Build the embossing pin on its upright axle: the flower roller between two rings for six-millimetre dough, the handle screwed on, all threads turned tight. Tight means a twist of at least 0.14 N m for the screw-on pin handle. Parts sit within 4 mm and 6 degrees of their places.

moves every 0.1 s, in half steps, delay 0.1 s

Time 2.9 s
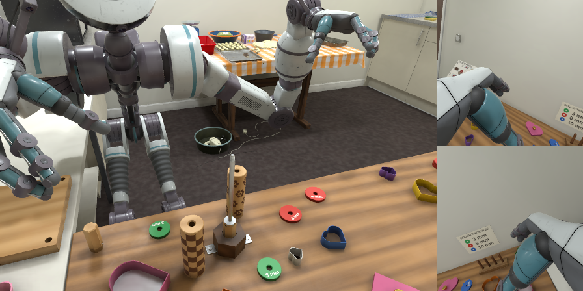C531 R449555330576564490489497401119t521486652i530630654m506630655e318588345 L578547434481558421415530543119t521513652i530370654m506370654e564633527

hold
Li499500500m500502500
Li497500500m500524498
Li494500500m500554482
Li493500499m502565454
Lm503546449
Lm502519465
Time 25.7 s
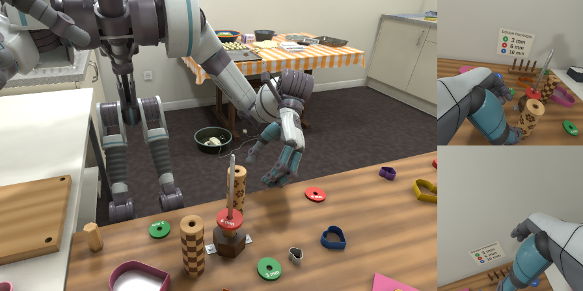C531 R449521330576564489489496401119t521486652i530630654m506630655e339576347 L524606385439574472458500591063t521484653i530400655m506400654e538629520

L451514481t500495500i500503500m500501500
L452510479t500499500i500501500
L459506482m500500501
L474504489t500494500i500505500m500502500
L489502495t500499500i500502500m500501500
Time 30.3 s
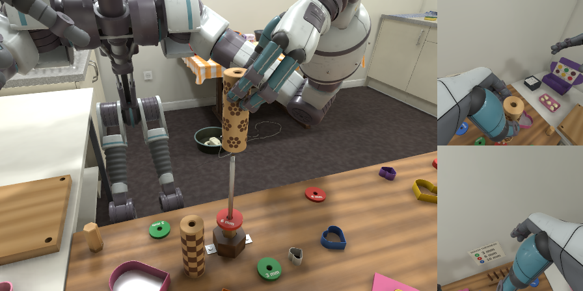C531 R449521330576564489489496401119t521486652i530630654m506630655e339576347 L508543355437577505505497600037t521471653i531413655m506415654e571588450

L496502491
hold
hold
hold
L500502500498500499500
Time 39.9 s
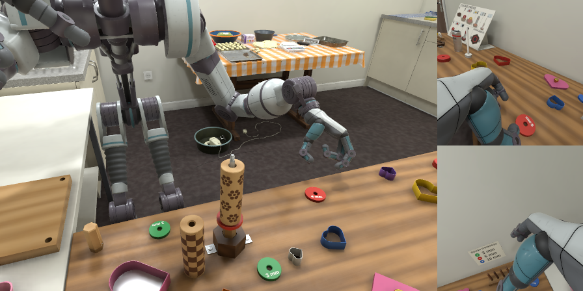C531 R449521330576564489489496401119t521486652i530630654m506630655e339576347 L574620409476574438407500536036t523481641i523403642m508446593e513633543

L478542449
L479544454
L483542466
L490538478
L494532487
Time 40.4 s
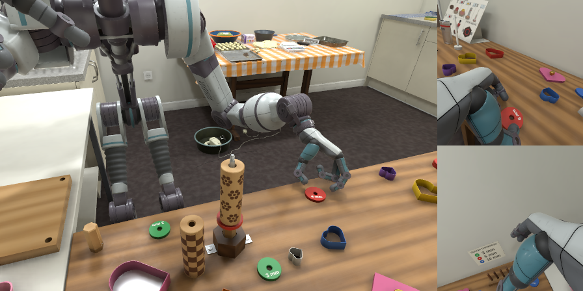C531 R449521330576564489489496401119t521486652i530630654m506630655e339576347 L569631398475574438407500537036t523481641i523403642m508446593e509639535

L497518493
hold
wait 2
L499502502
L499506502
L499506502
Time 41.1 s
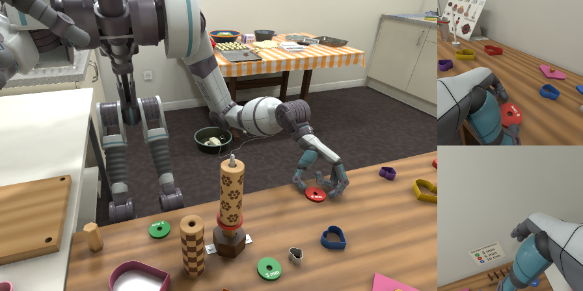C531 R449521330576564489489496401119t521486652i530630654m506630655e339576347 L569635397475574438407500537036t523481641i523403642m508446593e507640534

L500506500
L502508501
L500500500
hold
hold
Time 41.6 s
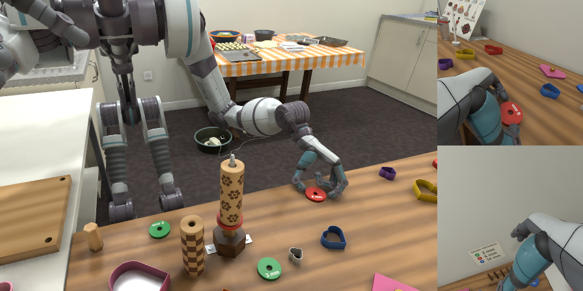C531 R449521330576564489489496401119t521486652i530630654m506630655e339576347 L568635397476574438407500537036t523481640i523403642m508446593e506640535

hold
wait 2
Lt500498498i500501499
L499500497t501495493i501504493
Lt501495493i502508493
L499500497t501496496i501504496
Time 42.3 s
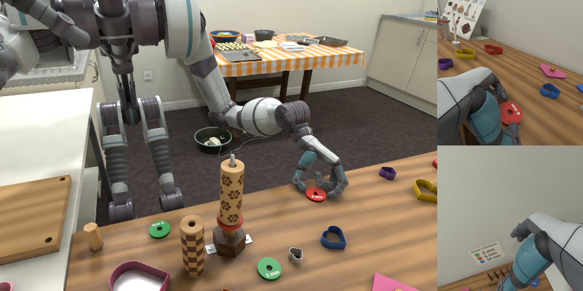C531 R449521330576564489489496401119t521486652i530630654m506630655e339576347 L568635397475574438407500537032t523478638i523405640m508446593e506640534

Lt501497499i501503499
Lt500498502m500500499
L500494500t500493501i501508498m500500496
L500488500t500488499i501512496
L500480500m500500496
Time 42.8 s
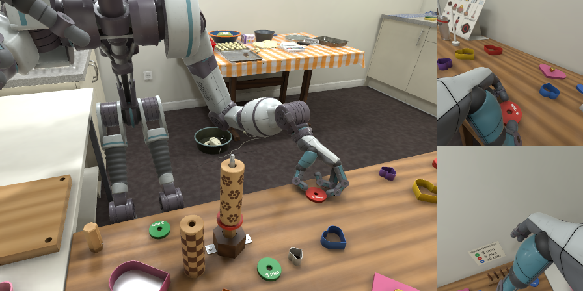C531 R449521330576564489489496401119t521486652i530630654m506630655e339576347 L568635397475574438407500537028t524476636i525409636m508446591e507640534

L500476500t501486493i502513495m500500496
L500474500m500500496
L500476500m500500496
L500486500m500500496
hold
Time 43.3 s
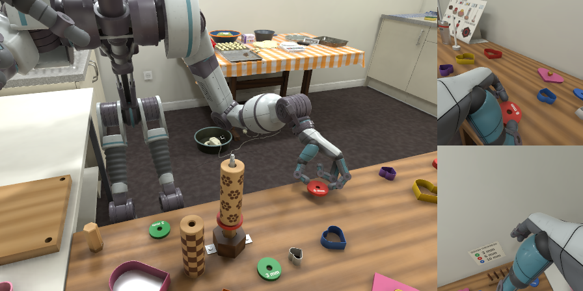C531 R449521330576564489489496401119t521486652i530630654m506630655e339576347 L568629397476574438407500536029t524476635i524408636m508446585e510639533

Lm501500496
hold
L498498499500502500500
L496486495500506500500m500498499
L495470490500512500500
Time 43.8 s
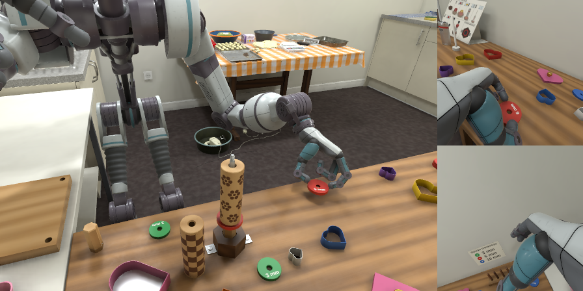C531 R449521330576564489489497401119t521486652i530630654m506630655e339576347 L568628397475574438407500537029t525476634i524408636m509446579e510639533

L491450480500522500500
L486436473500528500500
L482428465500532500500
L478424460500536500500
L473426457500536500500
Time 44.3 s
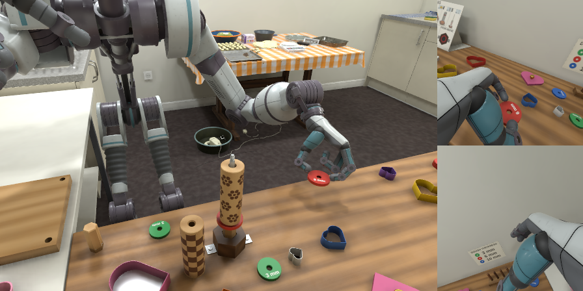C531 R449521330576564489489496401119t521486652i530630654m506630655e339576347 L564615391463574444417500555030t525476634i524408636m509444579e528632530

L469428455500536500500
L466430453500536500500
L461434452499536502500
L456436449499536502500e567458431
L453440447500536500500e561460425
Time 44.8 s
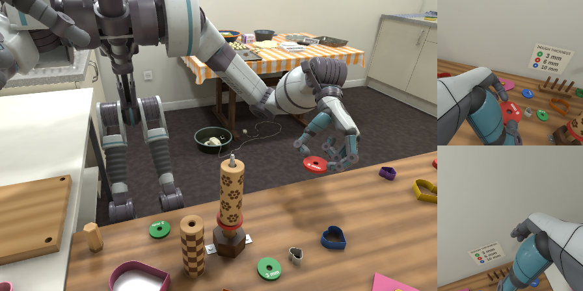C531 R449521330576564489489496401119t521486652i530630654m506630655e339576347 L555596379447575460439500580030t525476634i524408636m509444579e552619517

L450442448500536500500e554460421
L447444448499536502500e545462417
L443448448499534502500e536466412
L440450449499534502500e529470405
L435452450499536502500e519476398
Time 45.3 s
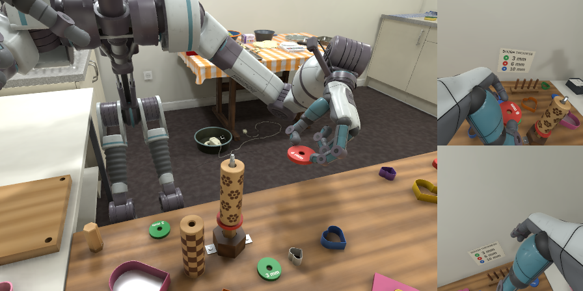C531 R449521330576564489489496401119t521486652i530630654m506630655e339576347 L540581366437575479469500595030t525476634i524408636m509444579e566608495

L434454452499536502500e509480395
L433458456500532500500e500482401
L436464463500530500500
L449474473499522502500
L466486483499514502500
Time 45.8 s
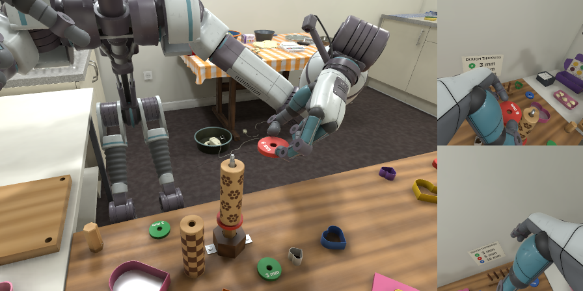C531 R449521330576564489489496401119t521486652i530630654m506630655e339576347 L523569355434575501500499600030t525476634i524408636m509444579e568602468

L485492493499508502500
hold
L500500500t499487495
hold
hold
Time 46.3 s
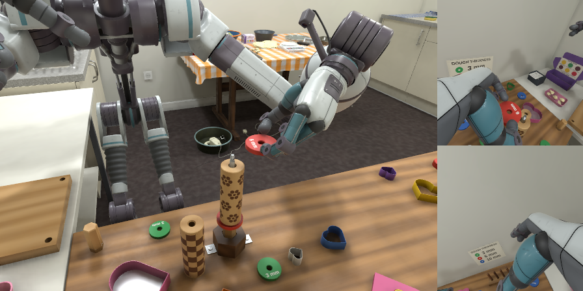C531 R449521330576564489489496401119t521486652i530630654m506630655e339576347 L518567353433574505507500600030t524476634i524408636m509444579e567601462

hold
L485502502
L467504503
L451506503499498497500
L446508504
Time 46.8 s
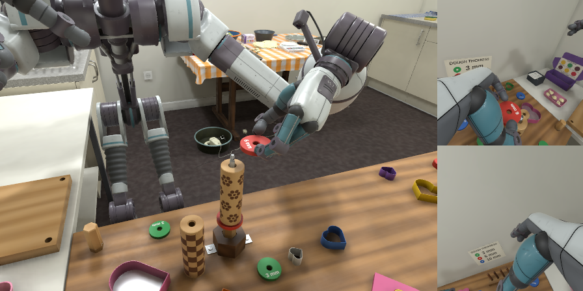C531 R449521330576564489489496401119t521486652i530630654m506630655e339576347 L515568353433574505507500600030t524476634i524408636m509444579e566602462

L459514505
L477518502
L490512501
hold
hold
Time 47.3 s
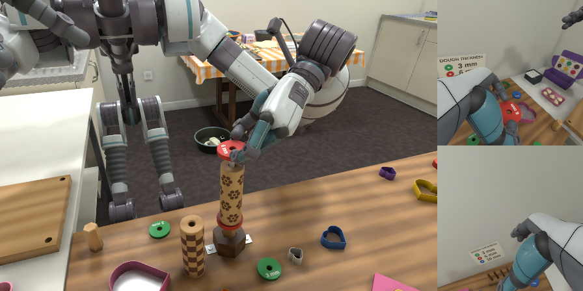C531 R449521330576564489489497401119t521486652i530630654m506630655e339576347 L505571354434575504506500600030t524476634i524408636m509444579e564605462

hold
L502500501
L502502501501500503500
L502504501
L502506501
L502510501
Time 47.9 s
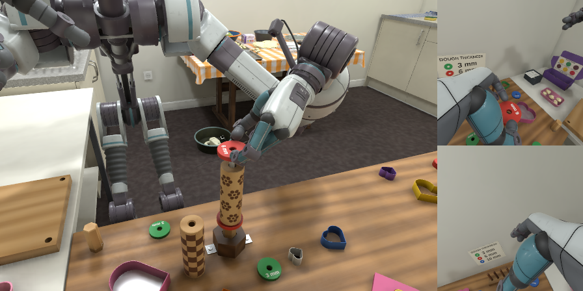C531 R449521330576564489489496401119t521486652i530630654m506630655e339576347 L506571354433574504506500600030t524476634i524408636m509444579e564605463

L500512500
L500512500
L500510500
L500510500
L500510500
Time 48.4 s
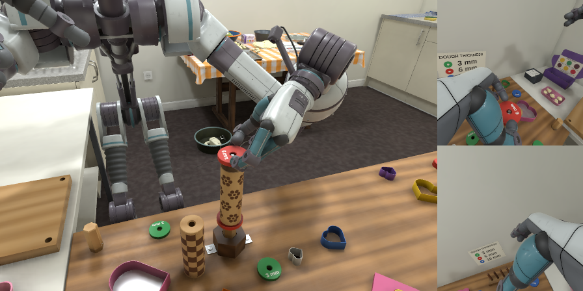C531 R449521330576564489489497401119t521486652i530630654m506630655e339576347 L506574354433574504506500600030t524476634i524408636m509444579e564606464

L500510500
L500510500
L500512500
L500512500
L500508500
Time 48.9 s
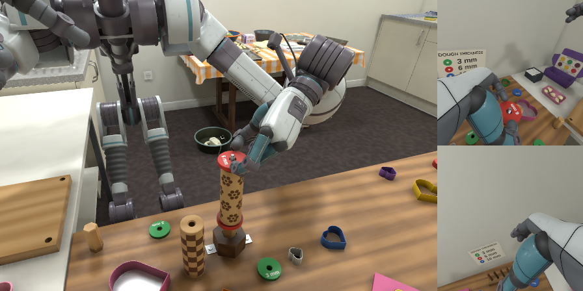C531 R449521330576564489489496401119t521486652i530630654m506630655e339576347 L506577354433574504506500600030t524476634i524408636m509444579e563608466

hold
hold
hold
Lt500488497i502512498m500501500
Lt501494506i500502509m499504513
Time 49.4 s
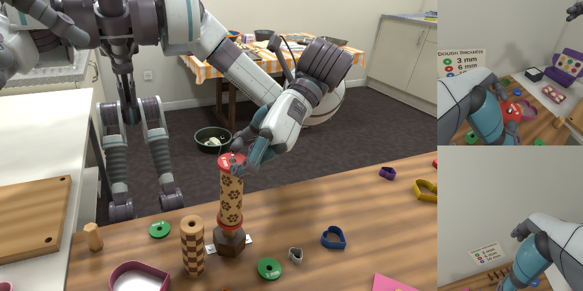C531 R449521330576564489489496401119t521486652i530630654m506630655e339576347 L506578354433574504506500600030t524476634i524408636m509444579e563608466

Lt499510517i502483518m498492548
Lt498529518i503464514m499451570
Lt493534510i508470507m501432557
L498504499t500526501i506483500m502436527
Lt501512498i505496500m501456508
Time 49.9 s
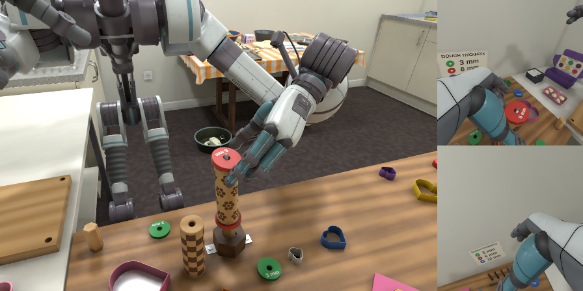C531 R450520330576564489489496401119t521486652i530630654m506630655e339576347 L507577354433574504506500600100t520505654i530373654m508397654e563607466

Lt502506499i502498500m501483499
Lm500494499
hold
hold
hold
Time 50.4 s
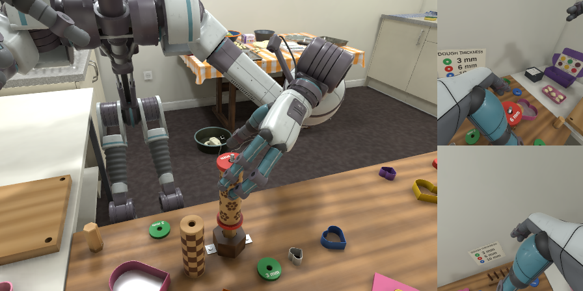C531 R449521330576564489489496401119t521486652i530630654m506630655e339576347 L506578354433574504506500600119t522514652i533372654m509369655e563608466

hold
hold
hold
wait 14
L485492498499502494500t499490502i501504501m500504500
L467484496497504489500t499487502i501507501m500507500
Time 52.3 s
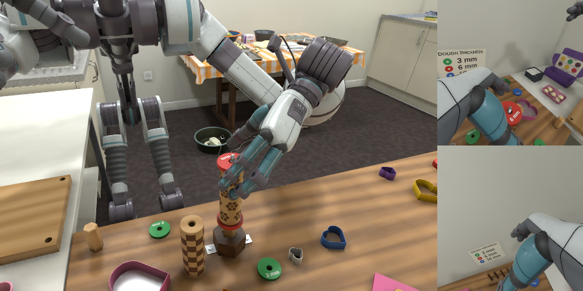C531 R449521330576564489489496401119t521486652i530630654m506630655e339576347 L506578354433574504506500600119t522514652i533372654m509369654e563608466

L441484492496508483500t500486501i500509500m500510500e496490450
L419490490495510478500t500488500i500505498m500511500e488490436
L406504488495510474500t500490500m500511500
L405518490494512472500t500490500i500503499m500510500
L405534493494512472500t500489500i500507500m500510500
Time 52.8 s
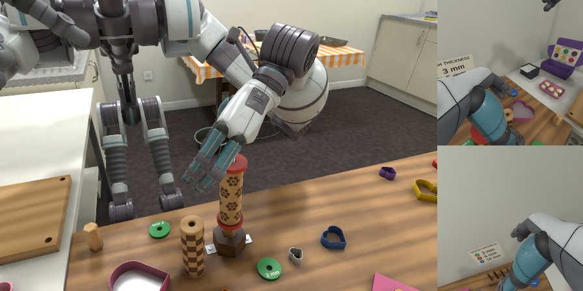C531 R449521330576564489489496401119t521486652i530630654m506630655e339576347 L489576352447585506514502599090t521494653i533385655m509384654e561605453

L409542495494510472500t500489500i500510500m500511500
L412548494493510474500t500490500i500510500m500511500
L413552493494512475500t500492500i500510500m500511500
L415556492494510475500t500492500i500510500m500510500
L420558492493510477500t500493500i500511500m500511500
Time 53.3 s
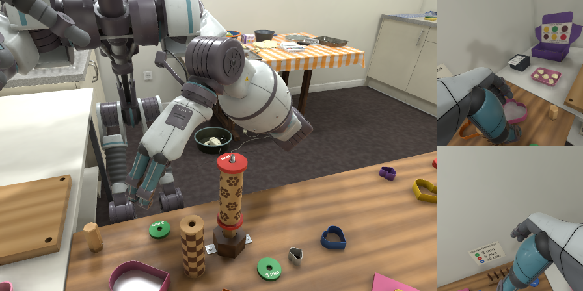C531 R449521330576564489489496401119t521486652i530630654m506630655e339576347 L465588351471595505525502597059t521479653i533398655m509401654e553606438

L420560495493510477500t500499500i500511500m500505500
L421560498495510478500t500498500i500505500m500505500
L422556501494508480500t500498500i500504500
L430550503496508481500t500496499m500503499
L448536503497506486500t500499500m500501500
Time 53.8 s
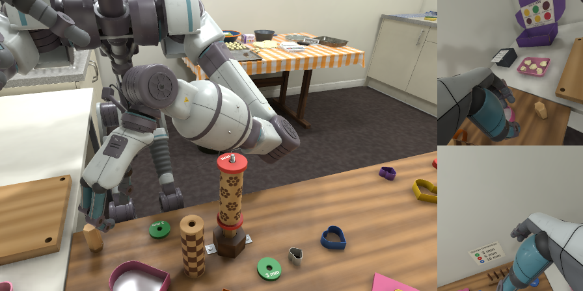C531 R449521330576564489489496401119t521486652i530630654m506630655e339576347 L445605349492600502534501594041t521473653i533411655m509412654e540610427

L466524502498504492500t500497500i500502500m500502500
L485512502t500501500i500501500m500499500
hold
Lt500501500
L500500500
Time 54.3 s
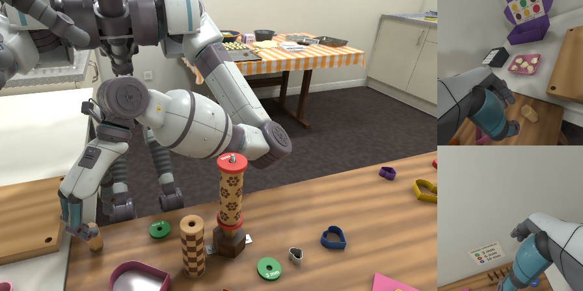C531 R449521330576564489489496401119t521486652i530630654m506630655e339576347 L437610350500600500537500593038t521471653i533413655m509413654e535611423

L497500501
L486506503500498500500
L474516507498496499500m500501500
L470526510498496499500
L473534509500496500500t500499500i500501500
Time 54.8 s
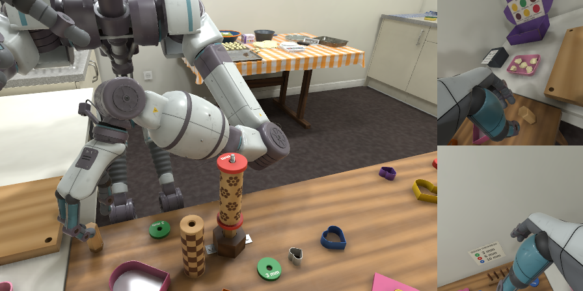C531 R449521330576564489489496401119t521486652i530630654m506630655e339576347 L434612351500600500536500593038t521471653i533413655m509412654e533612423

L483538504t500498500
L493540500t500494499i500503499m500502500
L500536500t499500500i500501500m500499500
L500528500t500497500i500502500m500501500
L500516500t500502500i500499500
